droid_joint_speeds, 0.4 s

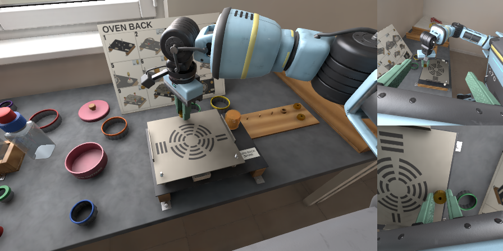R joints 121 22 -92 82 -88 89 -51, 568 -98 913, 0 0 -100, 93 36 0, 24. L joints 97 42 -19 92 -57 91 -32, 499 209 1220, 0 -95 -33, -100 0 0, 110. Torso joints 385. Base. Head -14 49. Camera 198 -19 1284, 64 -16 -75, -25 -97 0

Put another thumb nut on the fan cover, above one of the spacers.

[-0.02, 0.00, -0.01, 0.00, -0.01, -0.02, 0.00, 1.00, 0.00, 0.00, 0.00, 0.00, 0.00, 0.00, 0.00, 0.00, 0.000, 0.000, 0.000, 0.000, 0.00, 0.00]
